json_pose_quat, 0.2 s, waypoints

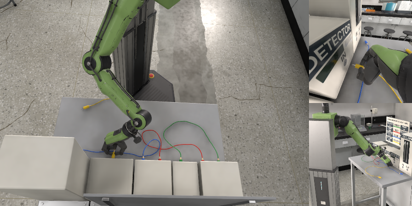R 310 -580 21, 30 -40 -86, -82 -57 -3, 0, tips 16 35 106, 18 57 109, 6 44 63, -10 43 56. Base. Camera 546 -714 1008, -24 40 -88, 76 65 9
{"arm": {"position": [0.310, -0.580, 0.021], "rotation": [0.111, 0.852, -0.453, 0.237], "gripper": 0.000, "thumb": [0.016, 0.035, 0.106], "index": [0.018, 0.057, 0.109], "middle": [0.006, 0.044, 0.063], "ring": [-0.010, 0.043, 0.056]}, "base": [0.000, 0.000, 0.000]}

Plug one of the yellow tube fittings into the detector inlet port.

{"arm": {"position": [0.311, -0.571, 0.040], "rotation": [0.115, 0.883, -0.400, 0.219], "gripper": 0.001, "thumb": [0.021, 0.058, 0.089], "index": [0.025, 0.033, 0.089], "middle": [0.006, 0.044, 0.062]}, "base": [0.000, 0.000, -0.001]}
